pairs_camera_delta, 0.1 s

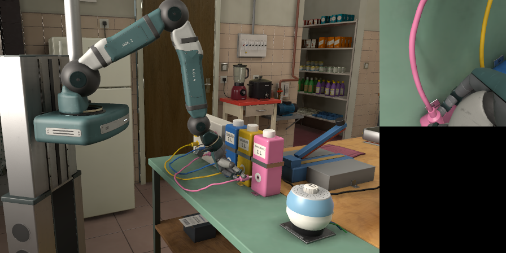R 180 174 1125, 79 53 -29, -5 54 84, 4, tips 16 33 123, 15 60 125, 6 44 63. Base. Camera 488, 1 -98 -22

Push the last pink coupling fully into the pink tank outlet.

position x=+9 y=+3 z=+6 rotation rx=-4.8 ry=-6.6 rz=-0.6 grip=-4 thumb thumb_x=+2 thumb_y=+24 thumb_z=-9 index index_x=+5 index_y=-25 index_z=-10 middle middle_x=+0 middle_y=+0 middle_z=+0 | base forward=+0 left=+0 turn_left=+0.0
